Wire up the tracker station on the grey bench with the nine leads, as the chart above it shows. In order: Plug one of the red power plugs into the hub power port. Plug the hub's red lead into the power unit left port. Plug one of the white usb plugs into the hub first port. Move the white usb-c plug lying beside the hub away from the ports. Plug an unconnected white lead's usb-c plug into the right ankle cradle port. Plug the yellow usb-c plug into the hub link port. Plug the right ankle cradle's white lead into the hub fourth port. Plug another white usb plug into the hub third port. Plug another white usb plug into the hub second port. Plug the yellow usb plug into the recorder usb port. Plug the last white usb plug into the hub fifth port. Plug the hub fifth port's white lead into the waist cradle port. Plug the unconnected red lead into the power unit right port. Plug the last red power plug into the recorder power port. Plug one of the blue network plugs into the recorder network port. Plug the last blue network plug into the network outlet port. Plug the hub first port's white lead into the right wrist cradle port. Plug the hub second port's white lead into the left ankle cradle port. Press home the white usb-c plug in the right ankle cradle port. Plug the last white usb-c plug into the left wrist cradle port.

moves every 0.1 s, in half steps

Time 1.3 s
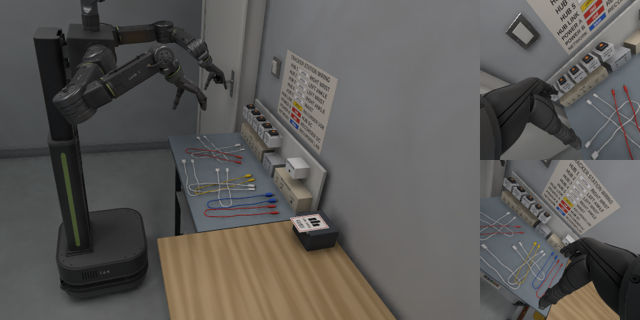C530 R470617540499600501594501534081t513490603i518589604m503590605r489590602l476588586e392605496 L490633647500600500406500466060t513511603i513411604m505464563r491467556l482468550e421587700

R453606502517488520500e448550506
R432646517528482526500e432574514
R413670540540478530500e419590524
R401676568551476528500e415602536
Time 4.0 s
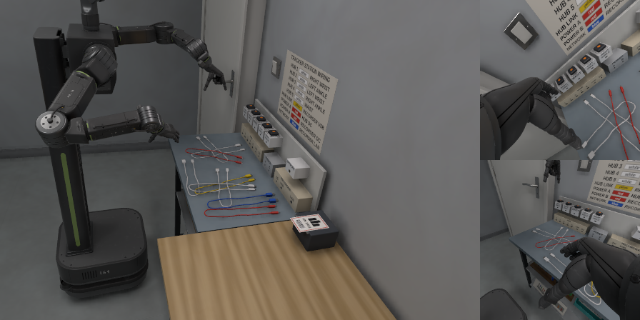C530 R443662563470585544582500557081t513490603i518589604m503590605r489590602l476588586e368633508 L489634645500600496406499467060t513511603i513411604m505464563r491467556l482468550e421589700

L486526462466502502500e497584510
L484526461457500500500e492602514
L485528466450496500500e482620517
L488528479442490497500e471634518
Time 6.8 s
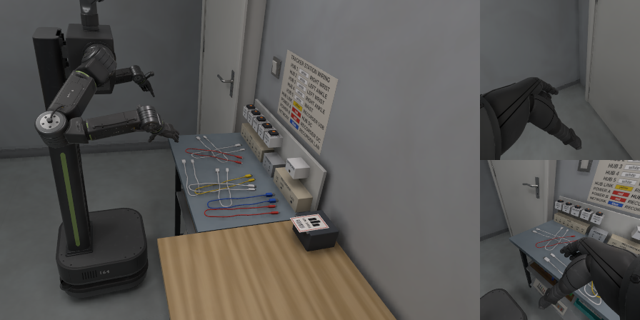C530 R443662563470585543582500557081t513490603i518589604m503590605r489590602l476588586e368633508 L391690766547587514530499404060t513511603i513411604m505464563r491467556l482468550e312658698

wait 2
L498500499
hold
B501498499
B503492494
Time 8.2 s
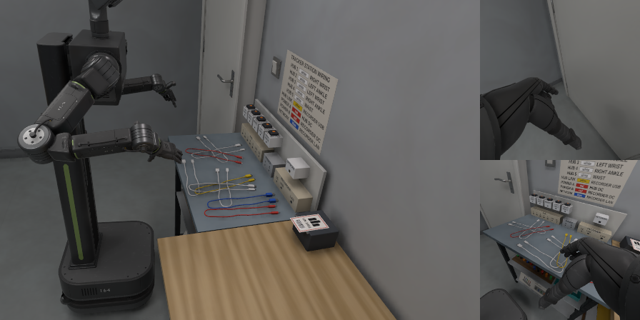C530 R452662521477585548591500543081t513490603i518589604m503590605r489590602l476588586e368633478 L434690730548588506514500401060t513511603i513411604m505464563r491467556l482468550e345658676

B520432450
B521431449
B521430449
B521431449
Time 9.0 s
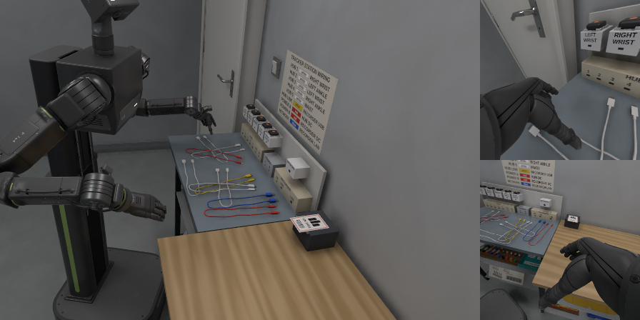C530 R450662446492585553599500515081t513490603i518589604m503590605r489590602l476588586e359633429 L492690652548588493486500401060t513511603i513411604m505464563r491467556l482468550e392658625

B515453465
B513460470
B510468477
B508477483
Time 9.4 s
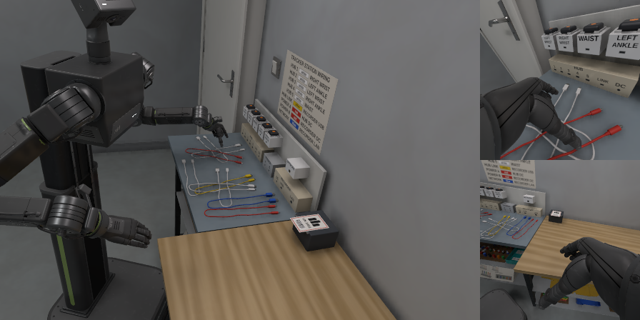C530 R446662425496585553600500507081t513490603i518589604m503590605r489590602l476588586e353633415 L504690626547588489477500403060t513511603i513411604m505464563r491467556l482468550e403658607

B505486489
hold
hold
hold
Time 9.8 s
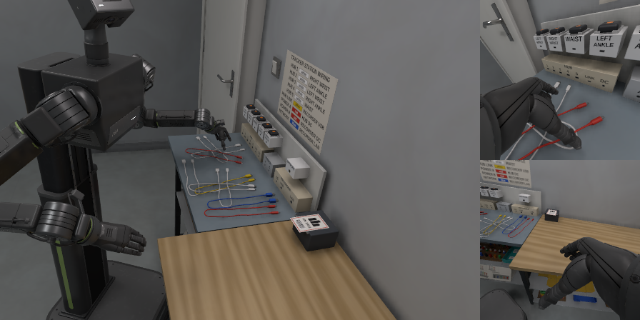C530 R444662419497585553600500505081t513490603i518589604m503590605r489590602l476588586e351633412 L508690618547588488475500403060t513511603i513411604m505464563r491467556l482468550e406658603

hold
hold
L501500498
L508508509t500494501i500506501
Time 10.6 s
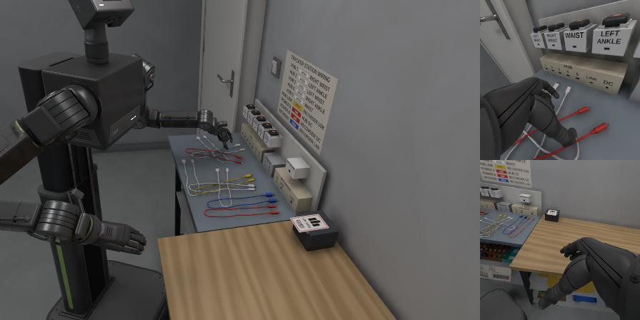C530 R444662419498585553600500505081t513490603i518589604m503590605r489590602l476588586e351633412 L512694624547588488475500403038t513497599i513427598m505464563r491467556l482468550e410658604

L540534547t500489492i500510494
L524520531t501489496i501510498
Lt501490499i501505500
Lt501496500i501505500
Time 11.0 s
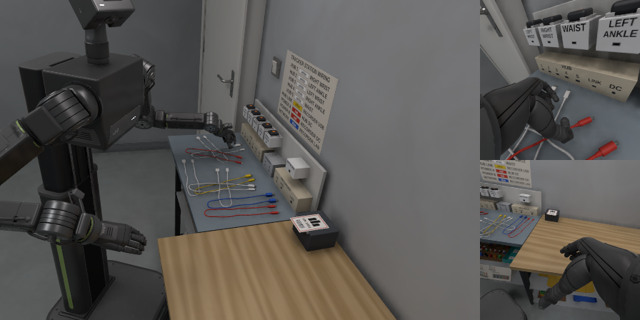C530 R444662419497585553600500505081t513490603i518589604m503590605r489590602l476588586e351633412 L517698630547588487475500403019t514483591i514439592m505464563r491467556l482468550e415658605

Li500504500
Lt500501500i500503500
Lt500499500
L501502498t499500499i500501499
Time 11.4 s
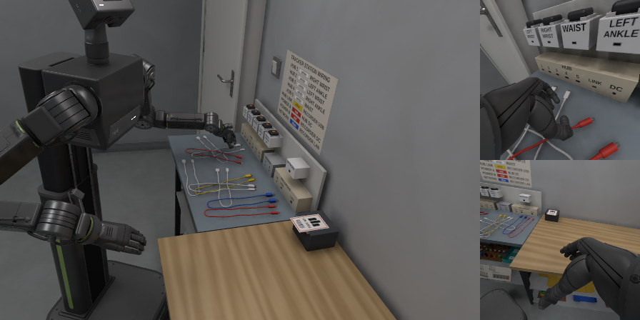C530 R444662419497585553600500505081t513490603i518589604m503590605r489590602l476588586e351633412 L517699630547588488475500403016t514482591i514442592m505464563r491467556l482468550e415658605

L510510490t500497499i501504499m500500499r500500499l500499499
L521522478500502500500t500499500i500501500m501500500l500499500e520508490
L532542467t500497500i500502500m500500499l501500500e532516481
L538558463501504498500i499498500m500499500
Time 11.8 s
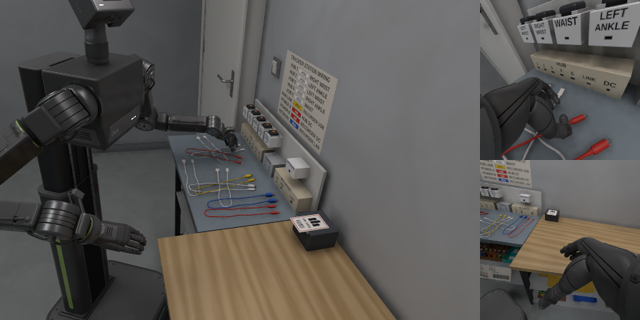C530 R444662419497585553600500505081t513490603i518589604m503590605r489590602l476588586e351633412 L520703626547588487474500403012t514479590i514444591m505464562r492467555l482467550e418659604

L531560468
L518552479m500500501
L508538489
L504524495
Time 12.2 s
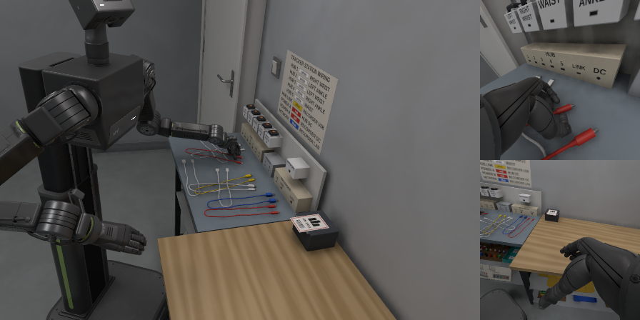C530 R444662419497585553600500505081t513490603i518589604m503590605r489590602l476588586e351633412 L524710623547587487473500404012t514478590i514442591m505463563r492467555l482467550e422662600

hold
hold
hold
Lt500498500i500502500
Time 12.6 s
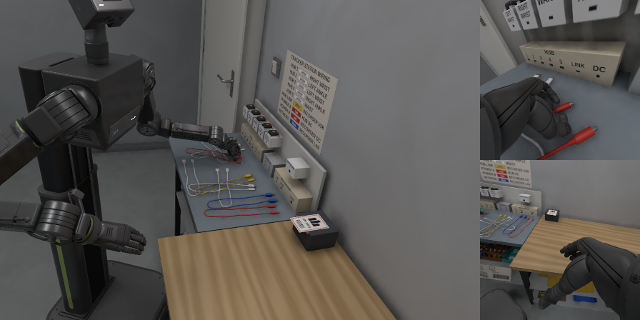C530 R444662419497585553600500505081t513490603i518589604m503590605r489590602l476588586e351633412 L524711623547587487473501404012t514478590i514442591m505464563r492467555l482467550e422663599

Lt501496500i501504500
Li501504500
Li500504500
Lt500498500i500504500
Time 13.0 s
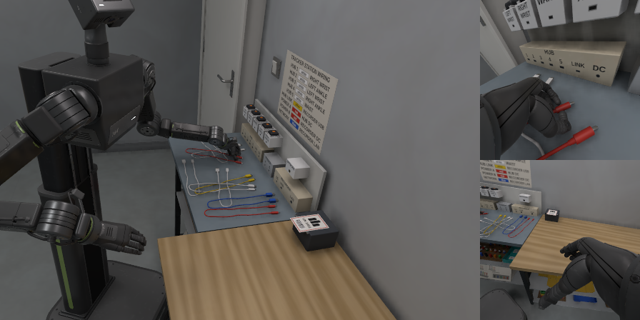C530 R444662419497585553600500505081t513490603i518589604m503590605r489590602l476588586e351633412 L524711623547587487473500404006t515474590i515447591m505464563r492467555l482467550e422663599

Li500504500
Lt500498500i501505500
Lt500498500i501505500
Lt499497500i500505500
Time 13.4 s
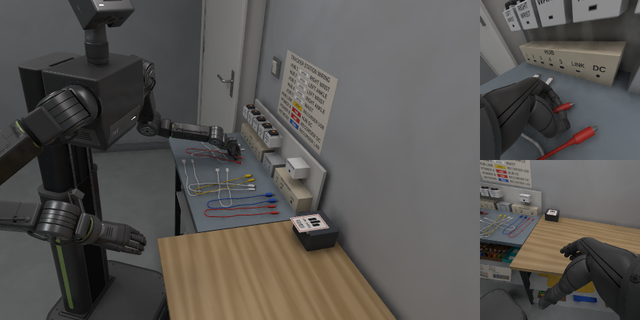C530 R444662419497585553600500505081t513490603i518589604m503590605r489590602l476588586e351633412 L524711623547587487473501404002t515472590i516452592m505464563r492467555l482467550e422663599

Lt499500500i500502499
Lt500496498i501505497m500500498r500499499l500500499
Lt501493497i502507496m500500497r500500497l500500498
hold
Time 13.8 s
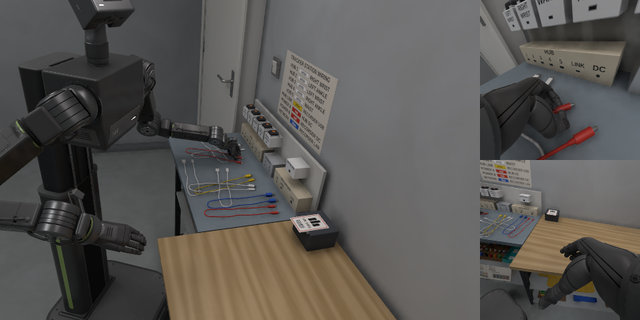C530 R444662419497585553600500505081t513490603i518589604m503590605r489590602l476588586e351633412 L524711623547587487473501404001t515472590i517453591m505464560r492466553l482467548e422663599

Lm500500497r500500498l501500498
Lr500500498l501499498
Lm500500497r500500498
Lr500500498l500500498
hold
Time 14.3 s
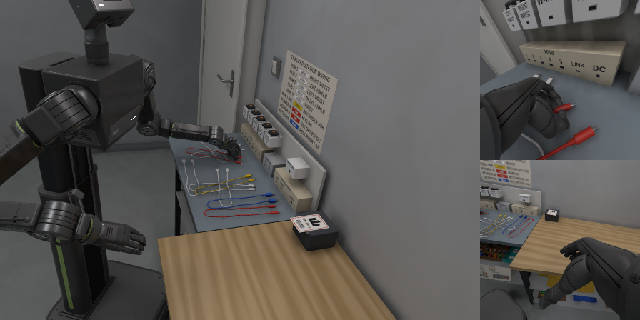C530 R444662419497585553600500505081t513490603i518589604m503590605r489590602l476588586e351633412 L524711623547587487473501404001t515472590i517453591m505464556r492467550l482467545e422663599

Lm500500498r500500498l500500498
Lt501491496i500508496m500500498r500499498
L499494502t501486493i501513492m500499498l500499499
L502488501500498500500t502484492i502514491
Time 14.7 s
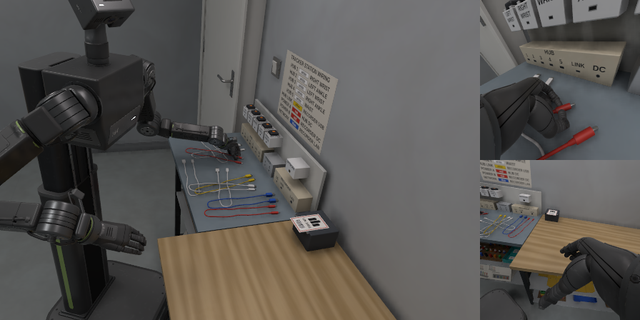C530 R444662419497585553600500505081t513490603i518589604m503590605r489590602l476588586e351633412 L524711623547587487473500404000t515471590i516454591m505463554r492466548l482466544e422663599

L515478496500486500500t501489495i502510494m500499498r500499499l500499499
L532470491500472500500t501492496i501508495
L546476485500448500500l500499499e580524440
L556484482500430500500r499499499
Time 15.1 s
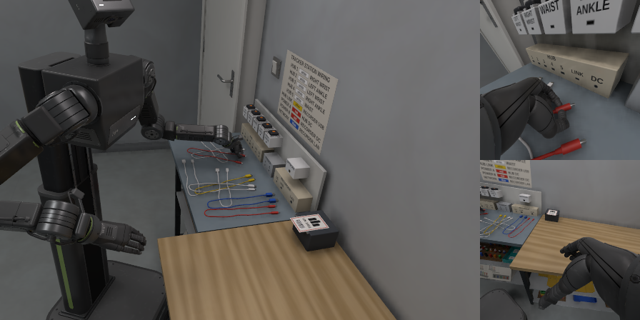C530 R444662419497585553600500505081t513490603i518589604m503590605r489590602l476588586e351633412 L528708622548587493485500401001t514471590i516454591m505462553r492465548l482465543e427665595

L563494482500420500500t501490495i502510494
L565498484501422498500t502488494i503511493
L552500487501442498500t502486493i503513492e614492421
L537502490t502485491i503514490e578492443
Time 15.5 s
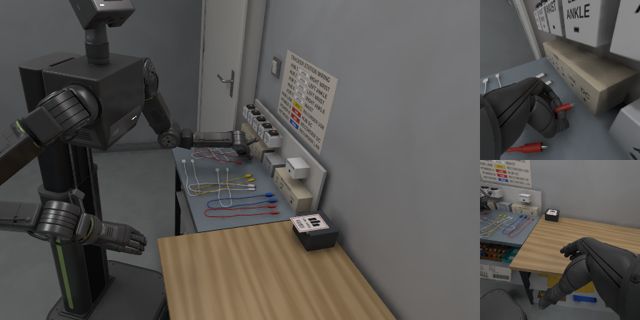C530 R445662419497585553600500505081t513490603i518589604m503590605r489590602l476588586e351633412 L538707621548587513526500404001t514471590i516454591m505462552r491464547l482465543e446666582

L520500497t503483490i504515489e542494467
Lt503482489i504516488
L502500501500498500500t502487493i503513492
Lt501492496i502508495r500499499
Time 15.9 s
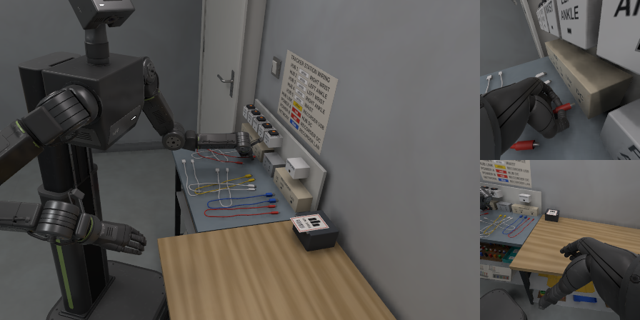C530 R444662419497585553600500505081t513490603i518589604m503590605r489590602l476588586e351633412 L540708621547587515530500405001t514471590i516454591m505462552r491464547l482465543e451665578

L500500500
hold
Li499508496
hold
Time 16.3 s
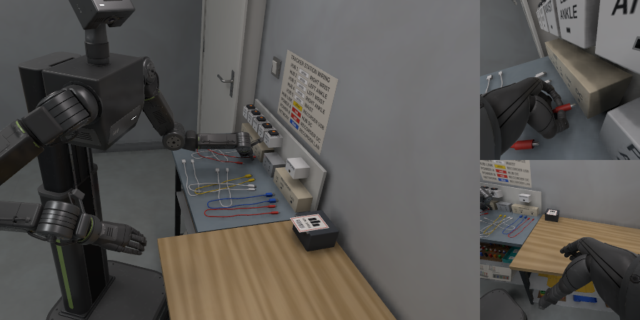C530 R445662419497585553600500505081t513490603i518589604m503590605r489590602l476588586e351633412 L540708620547587515530500405001t513471590i517454591m505462552r491464546l482465543e452665578

hold
L496498502
hold
hold
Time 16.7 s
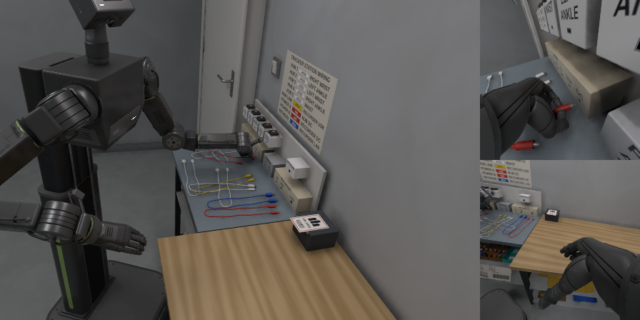C530 R445662419497585553600500505081t513490603i518589604m503590605r489590602l476588586e351633412 L540708621547587515530500405001t514471590i515454592m505462552r491464546l482465543e452665578

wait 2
L502496501501494498500
L505496504501488498500e519496482
L508496503501488498500
L509496504e525494476
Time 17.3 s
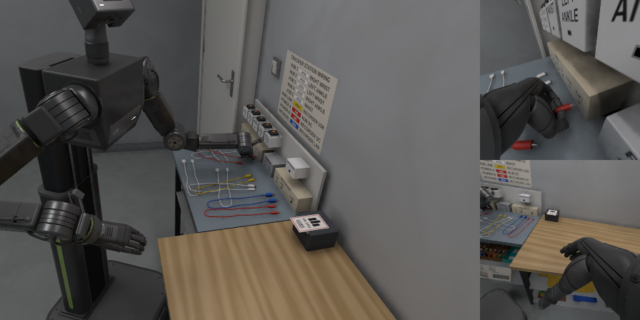C530 R444662419497585553600500505081t513490603i518589604m503590605r489590602l476588586e351633412 L540707621547587517533501406001t514471590i516454592m505462552r491464546l482465543e453665576

L509498504e520496480
L509498504e517496480
L508500503500498500500e515496484
L508500503e514496485
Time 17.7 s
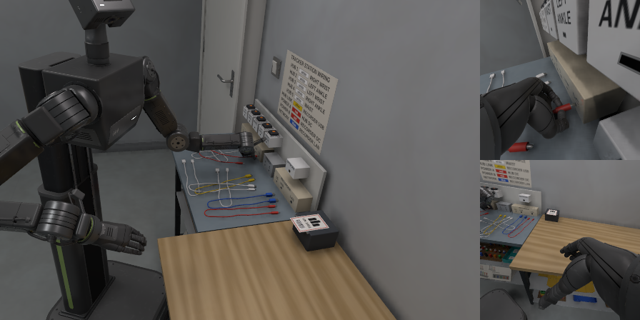C530 R445662419497585553600500505081t513490603i518589604m503590605r489590602l476588586e351633412 L542707622546587518536501407001t514471590i516454592m505462552r491464546l482465543e456664573

Le510498487
hold
Li502509495
Lt502489495i502511493
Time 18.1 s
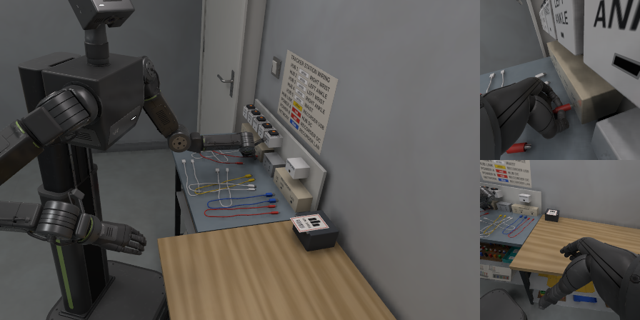C530 R444662419497585553600500505081t513490603i518589604m503590605r489590602l476588586e351633412 L542707622546587519536501407001t514471590i516454592m505462552r491464546l482465543e457664572

Lt502487494i502512492
Lt503485492i502515491
Lt503483490i502516489
L500498500t504482489i504517488
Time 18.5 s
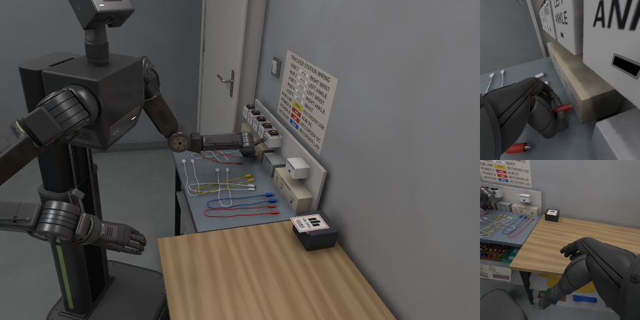C530 R444662419497585553600500505081t513490603i518589604m503590605r489590602l476588586e351633412 L542707622546587519536501407001t513471590i516454592m505462552r491464546l482465543e458664572

hold
hold
hold
L503498500502496494500t504479487i505519485r500500501
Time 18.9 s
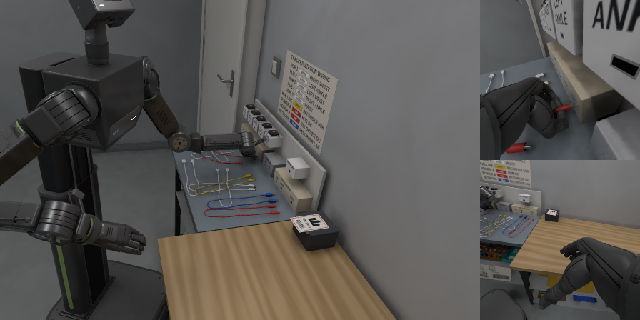C530 R444662419497585553600500505081t513490603i518589604m503590605r489590602l476588586e351633412 L542707622546587519536501407000t513471590i515454592m505462552r491464546l482465543e458664572

L507498500503492490500t505476483i506522481
L511498498505488484500t505475482i506523480
L514498501508484479500
L519498502509482474500
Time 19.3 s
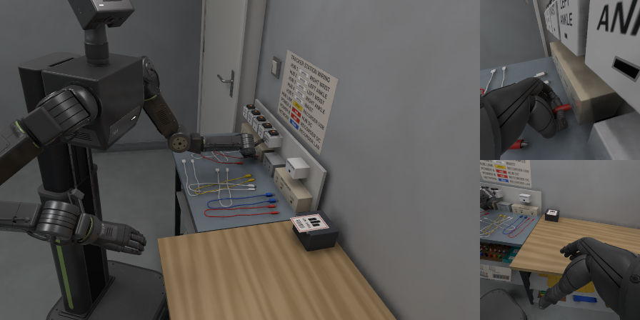C530 R444662419497585553600500505081t513490603i518589604m503590605r489590602l476588586e351633412 L543707622551583523541500409000t512470590i515453592m505462552r491464547l482465543e458664571

L522498504511482476500
L524498505507484480500
L525498506
L525496506502494494500
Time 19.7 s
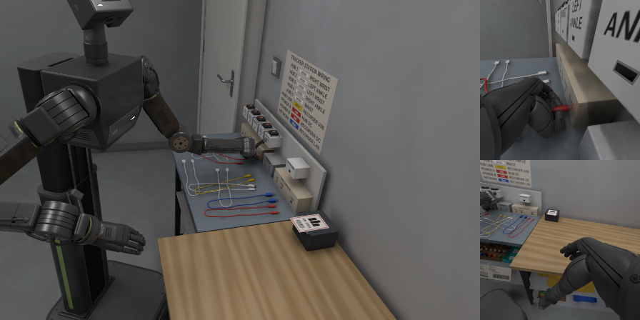C530 R444662419498585553600500505081t513490603i518589604m503590605r489590602l476588586e351633412 L545707622557576531549499413000t510469590i515453593m505462552r491464547l482465543e460663569

L518498506t508475482i506525478
hold
hold
hold
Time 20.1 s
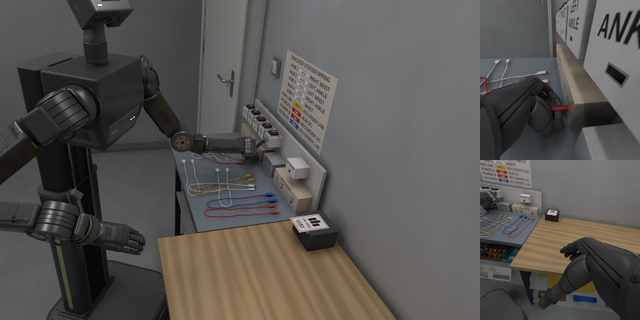C530 R444662419498585553600500505081t513490603i518589604m503590605r489590602l476588586e351633412 L546707622557576532550499413000t509468589i515452593m505462552r491463548l482465543e461662570

L505500504501510498500
L496500502501518498500
L494500501500522500500
L493500500500520500500
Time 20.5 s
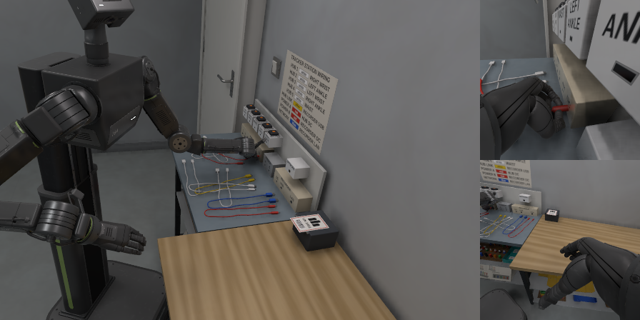C530 R444662419497585553600500505081t513490603i518589604m503590605r489590602l476588586e351633412 L546707622559575529544499410000t509468590i515452593m505462552r491464547l482465543e458664570

L493498500500514500500
hold
hold
hold
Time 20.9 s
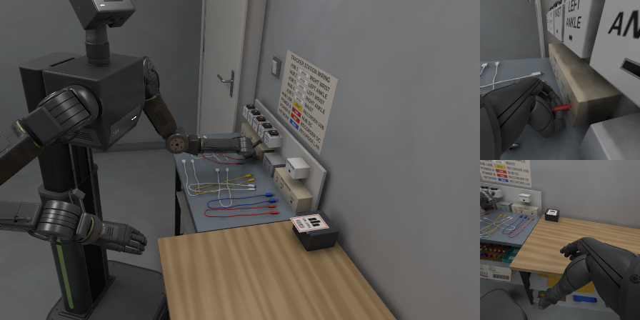C530 R445662419497585553600500505081t513490603i518589604m503590605r489590602l476588586e351633412 L545707622561576525539499408000t511469590i515452593m505462552r491464547l482465543e455665571

hold
hold
L498498499t508477483i506525479m500500501
Lt506487491i503515489m500501504r500502502l500500502
Lt504501500i500499497m500500505r501503504l501502504
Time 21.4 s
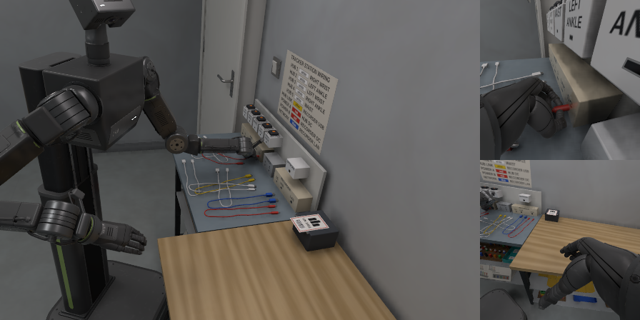C530 R444662419497585553600500505081t513490603i518589604m503590605r489590602l476588586e351633412 L545707622561576525539499408000t511469590i515452593m505463555r491465548l482465544e455665571

Lt503508500i499492498m500501507r500502507l501502506
Lt503509501i499491499m500501506r500501506l500502505
Lt501507500i499493500m500500504r500500505l500501505
L494494501t500502500i499498501r500500503l500500502
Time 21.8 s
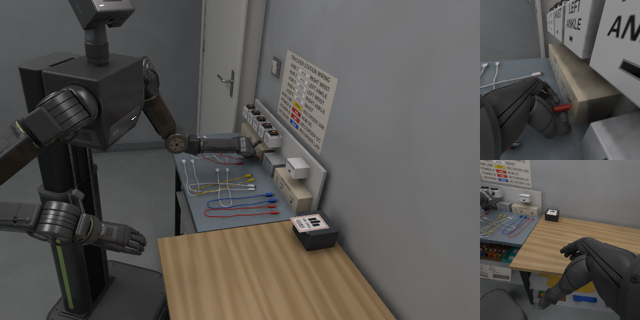C530 R444662419497585553600500505081t513490603i518589604m503590605r489590602l476588586e351633412 L545707622561575525539499408011t515477591i514444591m505464561r492467555l482467550e455665571

L488486499r500499503
L474462495499502502500i500501500
L456440489498506506500t500501500i500499500r500499500
L430422480496514512500i500499500r500500499
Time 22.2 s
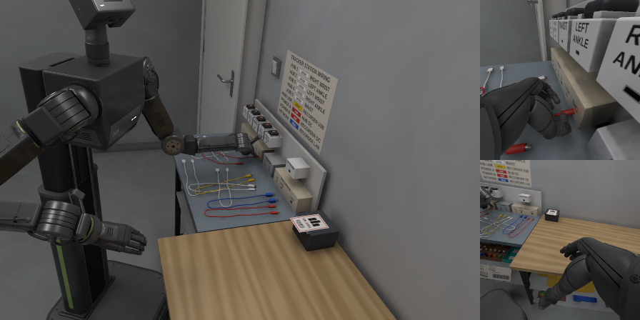C530 R445662419497585553600500505081t513490603i518589604m503590605r489590602l476588586e351633412 L541701621560576524537499407012t514477590i514443592m505463562r492466557l482467550e451667570

L407420470494520521500e413526500
L388454463492526527500t500501500r500500499
L381494458493528530500r500500499
L396526462495524524500
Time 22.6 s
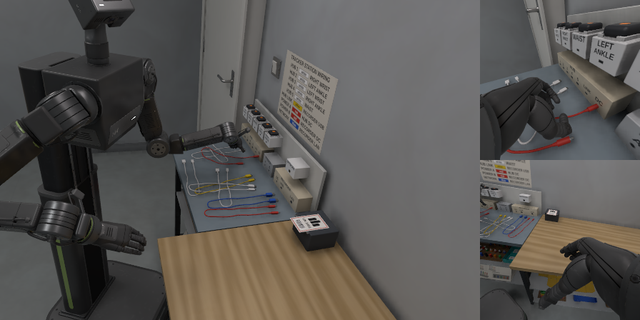C530 R444662419497585553600500505081t513490603i518589604m503590605r489590602l476588586e351633412 L527694616553583515527500404013t514478590i514443592m505463562r492466556l482467550e437671569

L422534471497516518500
L450528483
hold
hold
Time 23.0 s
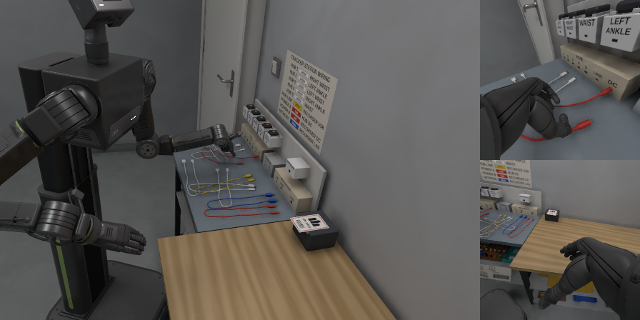C530 R444662419497585553600500505081t513490603i518589604m503590605r489590602l476588586e351633412 L517699612548587510520500402013t514479590i514443592m505463562r492466556l482467550e427672568

hold
hold
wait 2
L514510495
L528522489
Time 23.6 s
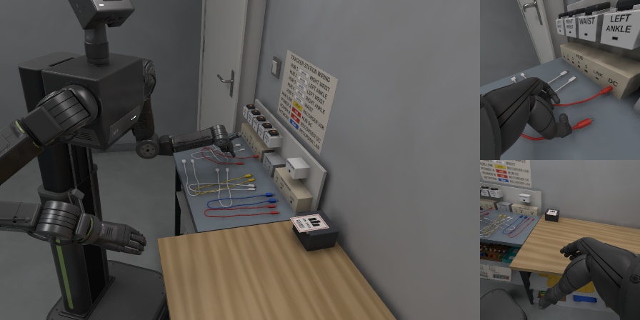C530 R444662419497585553600500505081t513490603i518589604m503590605r489590602l476588586e351633412 L517700611547587510520500402013t514479590i514443592m505463562r492466556l482467550e427672568

L543542482
L550556480500498500500
L539560484
L526552489e523498500
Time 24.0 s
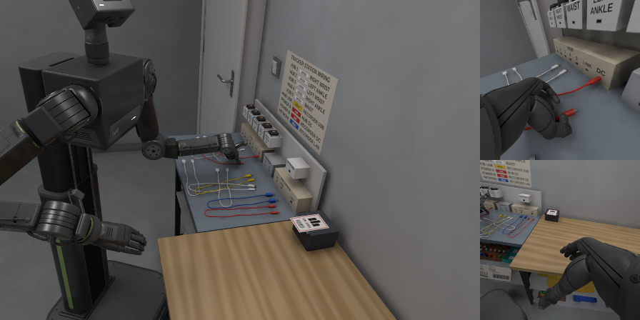C530 R444662419497585553600500505081t513490603i518589604m503590605r489590602l476588586e351633412 L524707609547588511521501402013t514479590i514443592m505463562r492466556l482467550e433672566

L511536496498500499500
L501522498
L499512502
hold
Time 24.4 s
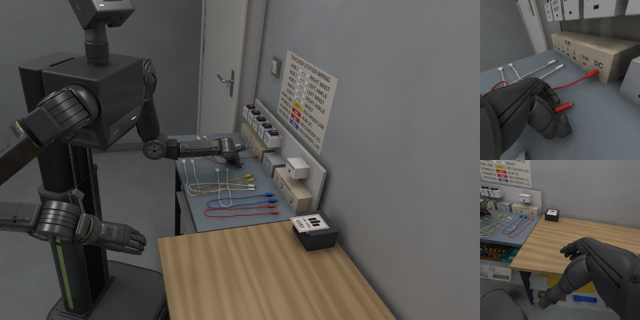C530 R444662419497585553600500505081t513490603i518589604m503590605r489590602l476588586e351633412 L525711608548587510521500402013t514479590i514443592m505463562r492466556l482467550e435672567

hold
Lt500497500i500503500
Lt500495500i500505500
hold
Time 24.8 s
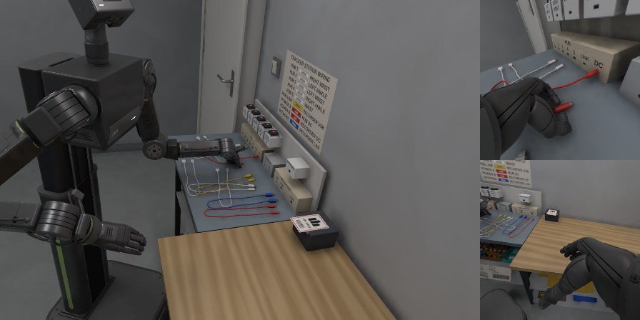C530 R444662419497585553600500505081t513490603i518589604m503590605r489590602l476588586e351633412 L525711608548587510521500402008t515476590i515446591m505463562r492466556l482467550e435672567

Li501505500
Li501505500
Lt500498500i501505500
Li500505500
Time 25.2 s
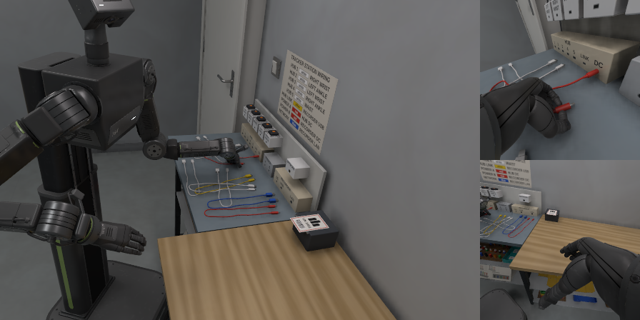C530 R444662419497585553600500505081t513490603i518589604m503590605r489590602l476588586e351633412 L525711608548587510521500402003t515473590i516451592m505463562r492466556l482467550e435672567

Lt499497500i500505500
Lt500500499i500502499
Lt500496498i501504497m500500499r500500498l500500498
Lt500493497i501507496m500500497
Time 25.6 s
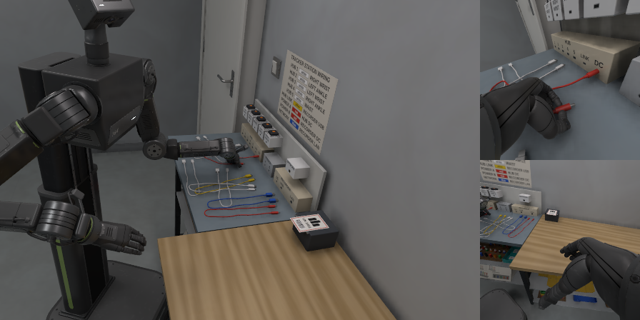C530 R444662419497585553600500505081t513490603i518589604m503590605r489590602l476588586e351633412 L525711608548587510521500402002t515473590i516453591m505463562r492466555l482467550e435672567

Lt500494498r500500497l501500498
Li501505498m500500497l501500498
Li501505498m500500497r500500498
Lt500494497i501506497r500500498l500500498
Lt500493498m500500497r500500498l500500498
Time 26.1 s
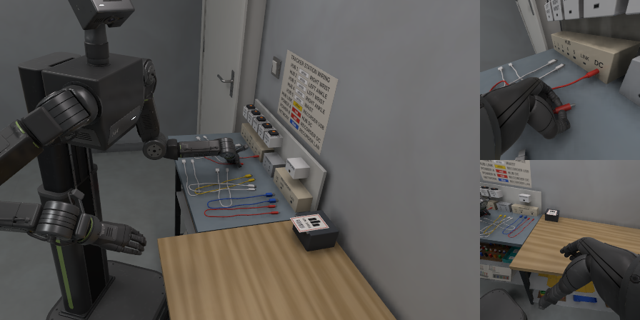C530 R444662419497585553600500505081t513490603i518589604m503590605r489590602l476588586e351633412 L525711608547587510521500402001t515472590i516454591m505463556r492466551l482467546e435672567

Lr500500498
Lm500500498r500500498l500499498
Lt500493497m500500498r500500498
L499500502t501492496i502508495m500499498r500499498
L499496502t501486493i503513492m500499499l500499499
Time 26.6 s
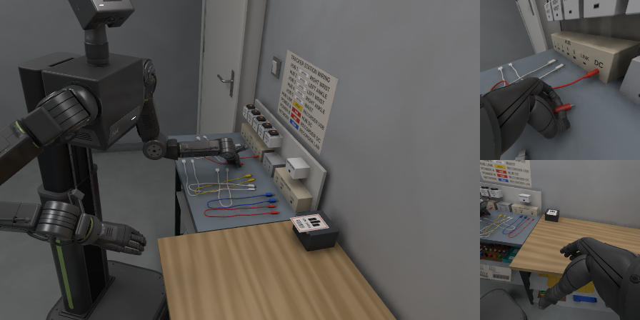C530 R444662419497585553600500505081t513490603i518589604m503590605r489590602l476588586e351633412 L525711608547587510521500402001t515472590i517454591m506462553r492466548l482466544e435672567

L499488502t502482490i503516489
L503470500t501487493i501512492r499499499l500499499
L508454493t501492496i501508496m500500499
L528448473500496500500
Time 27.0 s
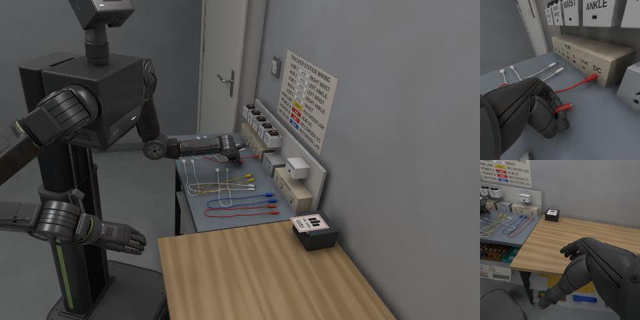C530 R444662419497585553600500505081t513490603i518589604m503590605r489590602l476588586e351633412 L525708608547587510521500402001t515472590i516454591m506462553r491465547l482465543e435672566

L549454454500492500500r500499499
L572480447500488500500
L586506455500486500500
L587522478500488500500
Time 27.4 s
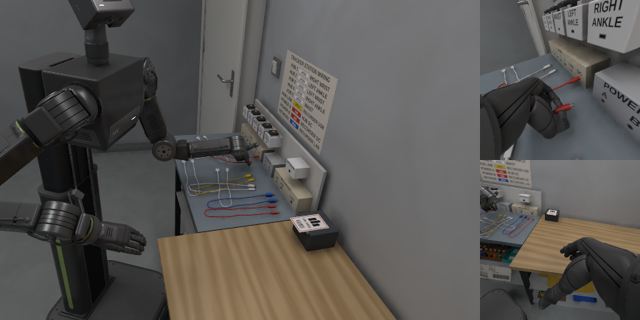C530 R444662419497585553600500505081t513490603i518589604m503590605r489590602l476588586e351633412 L534704601547587513526500403001t515472590i516454592m506462552r492464547l482465543e445670562

L577526498t501490495i502509494
L556518509t502488494i503511493
L534510511t502486493i503512492
L517504508t502485492i503514491
